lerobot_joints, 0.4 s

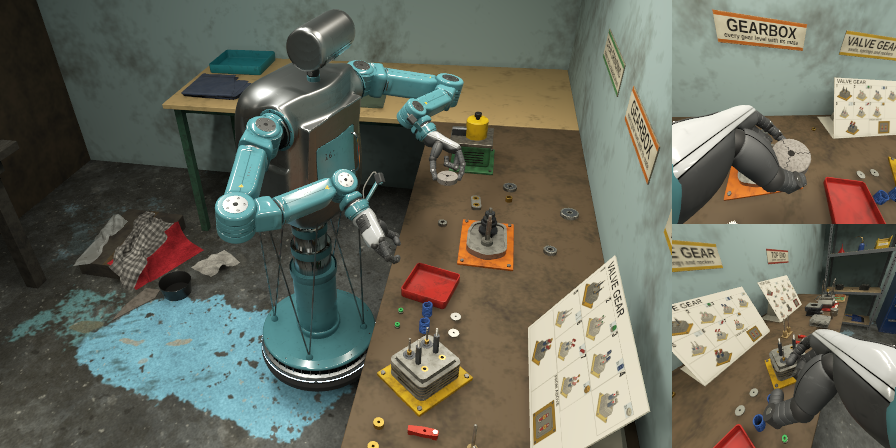R joints 75 67 -80 136 21 -87 148, 507 -276 216, 61 35 -71, 48 -87 -1, 26, tips 16 18 106, 16 75 107, 7 43 74. L joints 80 44 -81 138 25 -84 137, 472 66 248, 35 -64 -69, -88 -48 0, 35, tips 15 -12 124, 15 -79 125, 7 -45 63. Torso joints 307. Base. Camera 1026 -1247 1086, -48 66 -58, 83 56 -5
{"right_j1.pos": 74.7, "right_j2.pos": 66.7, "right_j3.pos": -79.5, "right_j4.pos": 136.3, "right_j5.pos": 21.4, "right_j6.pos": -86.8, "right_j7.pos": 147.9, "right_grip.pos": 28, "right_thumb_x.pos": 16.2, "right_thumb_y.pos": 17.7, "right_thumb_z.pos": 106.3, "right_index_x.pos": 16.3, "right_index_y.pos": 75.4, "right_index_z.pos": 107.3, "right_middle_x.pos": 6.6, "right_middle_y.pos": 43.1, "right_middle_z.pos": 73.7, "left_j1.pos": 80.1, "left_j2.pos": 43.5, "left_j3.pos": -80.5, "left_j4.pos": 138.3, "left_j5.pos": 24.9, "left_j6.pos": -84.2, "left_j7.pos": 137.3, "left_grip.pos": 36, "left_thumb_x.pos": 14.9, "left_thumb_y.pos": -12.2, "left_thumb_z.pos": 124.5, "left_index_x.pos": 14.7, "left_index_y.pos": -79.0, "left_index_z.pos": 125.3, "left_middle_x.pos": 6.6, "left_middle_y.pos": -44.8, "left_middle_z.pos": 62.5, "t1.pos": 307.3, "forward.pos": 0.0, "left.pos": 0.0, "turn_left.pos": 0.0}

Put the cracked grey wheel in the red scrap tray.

{"right_j1.pos": 74.8, "right_j2.pos": 66.4, "right_j3.pos": -79.6, "right_j4.pos": 136.4, "right_j5.pos": 21.4, "right_j6.pos": -87.3, "right_j7.pos": 147.9, "right_grip.pos": 28, "right_thumb_x.pos": 15.7, "right_thumb_y.pos": 17.4, "right_thumb_z.pos": 106.7, "right_index_x.pos": 16.3, "right_index_y.pos": 75.5, "right_index_z.pos": 107.3, "right_middle_x.pos": 6.6, "right_middle_y.pos": 43.9, "right_middle_z.pos": 73.2, "left_j1.pos": 80.0, "left_j2.pos": 43.9, "left_j3.pos": -80.5, "left_j4.pos": 138.6, "left_j5.pos": 24.9, "left_j6.pos": -83.9, "left_j7.pos": 137.3, "left_grip.pos": 21, "left_thumb_x.pos": 15.8, "left_thumb_y.pos": -31.3, "left_thumb_z.pos": 121.6, "left_index_x.pos": 17.3, "left_index_y.pos": -60.1, "left_index_z.pos": 122.3, "left_middle_x.pos": 6.6, "left_middle_y.pos": -44.9, "left_middle_z.pos": 62.5, "t1.pos": 307.3, "forward.pos": -3.3, "left.pos": -87.6, "turn_left.pos": -3.8}
